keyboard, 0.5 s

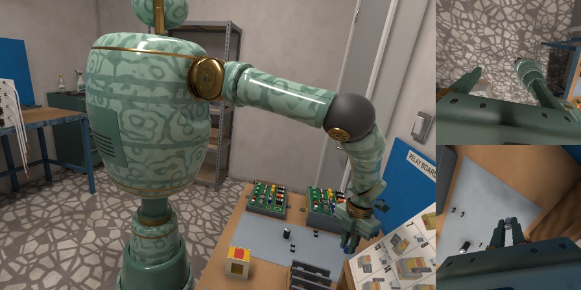R 429 483 559, 1 100 0, 44 -1 -90, 14. L -307 115 1308, 0 100 -1, 77 -1 -64, 110. Base. Camera 554, 2 32 95, 100 -7 0

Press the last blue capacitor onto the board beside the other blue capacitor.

R> a71 r1 w99 e13 x14
